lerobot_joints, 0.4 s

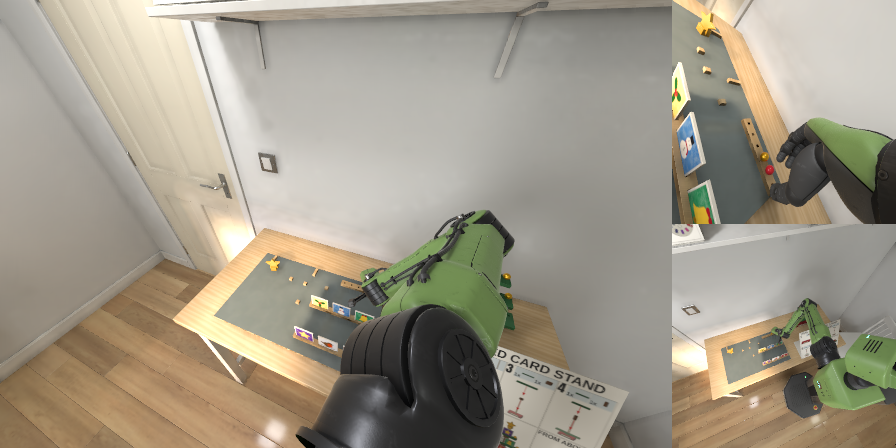R joints -57 75 106 -58 107, 223 -566 118, -16 -24 -96, 64 -76 8, 30, tips 15 24 125, 24 69 125, 6 70 126, -10 40 66. Torso joints 840. Base. Head -60 39. Camera 93 -75 827, 39 -68 -63, -87 -50 0
{"j1.pos": -56.9, "j2.pos": 74.8, "j3.pos": 106.0, "j4.pos": -58.1, "j5.pos": 107.4, "grip.pos": 32, "thumb_x.pos": 15.2, "thumb_y.pos": 24.2, "thumb_z.pos": 124.5, "index_x.pos": 24.1, "index_y.pos": 69.4, "index_z.pos": 125.5, "middle_x.pos": 5.9, "middle_y.pos": 69.6, "middle_z.pos": 125.7, "ring_x.pos": -9.8, "ring_y.pos": 40.1, "ring_z.pos": 65.9, "t1.pos": 839.9, "forward.pos": 0.0, "left.pos": 0.0, "turn_left.pos": 0.0, "pan.pos": -60.3, "tilt.pos": 38.8}

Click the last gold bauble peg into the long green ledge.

{"j1.pos": -61.3, "j2.pos": 79.8, "j3.pos": 107.2, "j4.pos": -58.2, "j5.pos": 114.1, "grip.pos": 32, "thumb_x.pos": 15.1, "thumb_y.pos": 24.2, "thumb_z.pos": 125.3, "index_x.pos": 24.2, "index_y.pos": 69.9, "index_z.pos": 125.5, "middle_x.pos": 5.9, "middle_y.pos": 69.8, "middle_z.pos": 125.6, "ring_x.pos": -9.8, "ring_y.pos": 40.1, "ring_z.pos": 66.0, "t1.pos": 825.7, "forward.pos": 0.0, "left.pos": 0.0, "turn_left.pos": 0.0, "pan.pos": -60.2, "tilt.pos": 38.8}
